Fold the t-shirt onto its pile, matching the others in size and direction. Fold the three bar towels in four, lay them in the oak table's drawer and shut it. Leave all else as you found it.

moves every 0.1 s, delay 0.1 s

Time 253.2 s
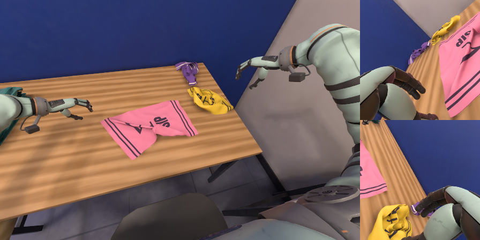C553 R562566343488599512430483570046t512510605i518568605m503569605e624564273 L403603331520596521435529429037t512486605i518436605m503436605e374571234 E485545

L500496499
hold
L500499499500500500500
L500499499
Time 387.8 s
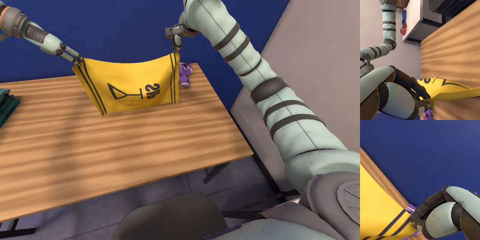C553 R499555370494598517466482592000t512541601i518545604m504547603e567556316 L416555346517587547406500534000t513463603i519454605m503455604e396546271 E485545

hold
hold
hold
hold
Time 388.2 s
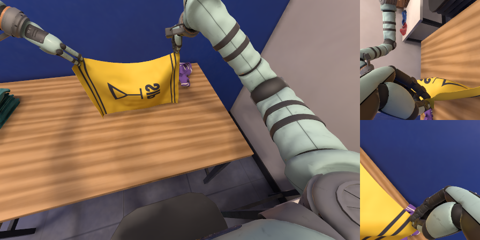C553 R499555370494598517466482592000t512541601i518545604m504547603e567556316 L416555346517587547406500534000t513463603i519454605m503455604e396546271 E485545

hold
hold
hold
hold
R503504496499499499500 L500505495500502500500
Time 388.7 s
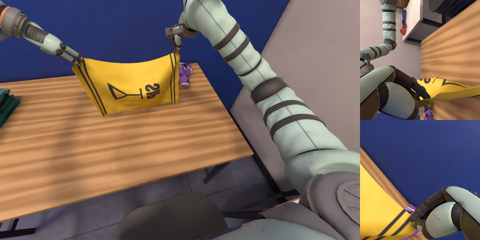C553 R499555370494598517466482592000t512541601i518545604m504547603e567556316 L416555346517587547406500534000t513463603i519454605m503455604e396546271 E485545

R506510492498498499500 L500511491500503500500
R507513490498498499500 L500514489500503500500
R508514489497498499500 L500515488500503500500
R508516487497498499500 L502516485500503500500
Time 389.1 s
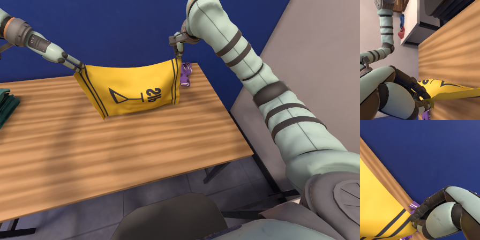C553 R501561366495599513463486592000t512541601i518545604m504547603e571560315 L416562342519587546407500538000t513463603i519454605m503455604e393552268 E485545

R508517484497498499500 L504516483499502500500
R508517482497498499500 L506517482
R508517481497498499500 L508518481499501500500
R509518479496498499500 L510518479498502501500
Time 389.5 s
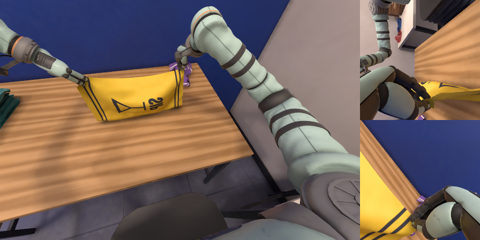C553 R505569359496599510460490591000t512541601i518545604m504547604e577565312 L419570335520587545408500540000t513463603i519454605m503455604e388561261 E485545

R509518478496499498500 L511518478
R509519478496499498500 L511518477499502500500
R509519478496498498500 L511519477499502500500
R509519477496498498500 L510519477498501500500
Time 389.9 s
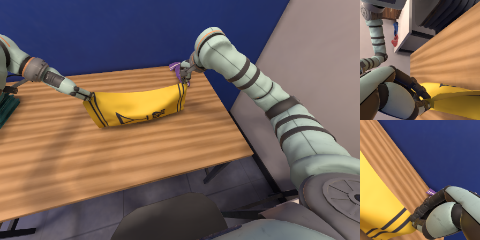C553 R509578349499600504458496591000t512542601i518545604m504547604e584568309 L423579325519588544409499542000t513463603i519454605m503455604e385569254 E485545

R509519477496499499500 L510519477
R509518478496499499500i499489495 L509519478498500500500
R509518478496499498500e509511491 L509518478
R508518478497499498500 L509517478498501501500e500517486
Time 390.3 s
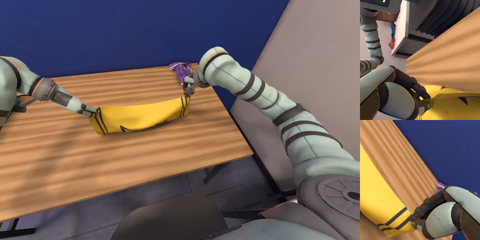C553 R513587339501600499457501590000t512542601i518545604m504547604e590573304 L427588316519589542409500541000t513463603i519454605m503455604e383577246 E485545

R507517479497499498500 L508517479
R508515481496499498500 L508516480
R508514481 L508514481498500500500
R507513482497499499500 L507513482
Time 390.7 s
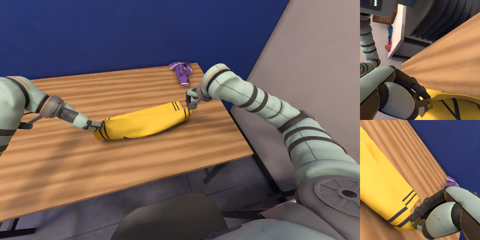C553 R516595331503600495455506589000t512542601i519545604m504547604e594576300 L431595307518590540409500542000t513463603i519454605m503455604e382583239 E485545

R506512484497499499500 L506511483
R505510486498500499500 L505510486499500501500
R504508488498500499500 L505508488
R503504493 L503504493
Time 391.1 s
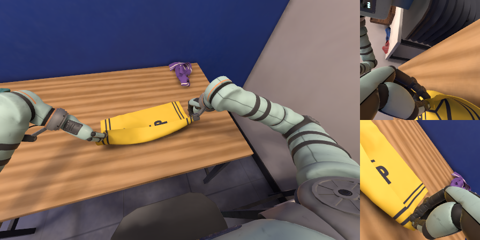C553 R518600325505600491455510589000t512542601i519545604m504547604e597577298 L433601301517590539409500542000t513463603i519454605m503455604e382587233 E485545

R501500497
hold
hold
hold
hold
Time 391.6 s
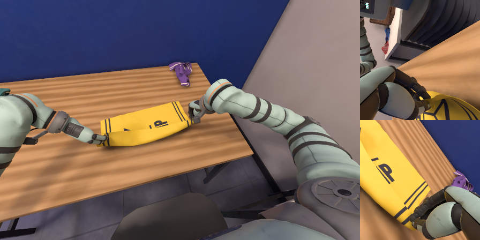C553 R518600324505599491455510589000t512542601i519545604m504547604e597577297 L433601300518591539409500542000t513463603i519454605m503455604e382587233 E485545

R498496505 L498497502
R495493511 L495496506499499499500
R494492514 L493497510499497499500
R493492516e488501507 L492497511499497499500
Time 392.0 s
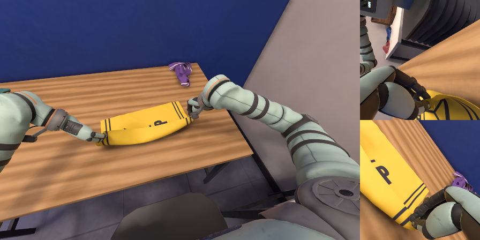C553 R516599328505599490455511589000t512542601i519545604m504547604e595576300 L431600303518591538408501540000t513463603i519454605m503455604e382586235 E485545

R492493517 L492497512499497499500
R492494518 L492497513500497499500
R491495520 L492497513500496500500
R490496521 L491498514499496500500
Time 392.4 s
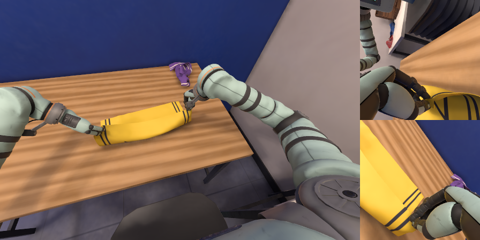C553 R512597337505599490455511589000t512542601i519545604m504547604e589576303 L427600309517591537407503535000t513463603i519454605m503455604e383584238 E485545

R491497522 L491501515499496499500
R490499523500501500500 L492503516499496498500e508503512
R489503523499501499500 L492505516498496498500
R490507524499501499500 L492508516498496498500
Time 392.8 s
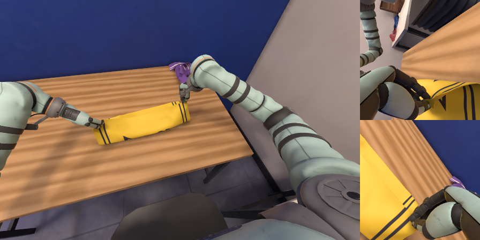C553 R508597347506599489456513589000t512542601i519545604m504547604e581576307 L423602317518592535405507530000t513463603i519454605m503455604e385584243 E485545

R490510524 L493510516499495499500
R490512523499501500500 L493511516499495499500
R491513521499502499500 L494511515499496498500
R492514519499502499500 L495511513499496498500
